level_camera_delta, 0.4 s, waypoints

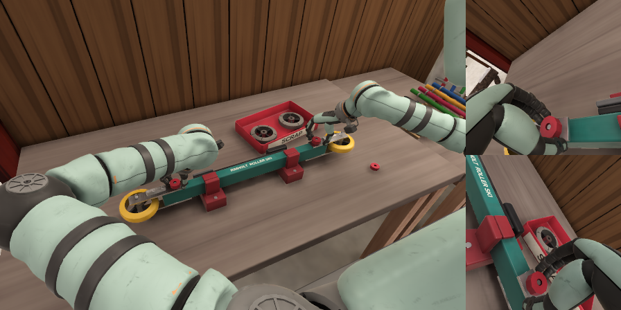R 265 529 655, 0 100 0, -75 0 66, 34, tips 10 14 104, 18 61 106, 4 60 105. L -146 530 474, 0 100 0, 86 0 -51, 32, tips 16 -16 105, 17 -60 105, 3 -60 105. Base. Camera 636, 0 67 74, 100 -1 0

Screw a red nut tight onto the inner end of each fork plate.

R500501501500500500496t502504500i500501500m499500500 L501500501500500500498t497498500i500500500m500501500 B500500500
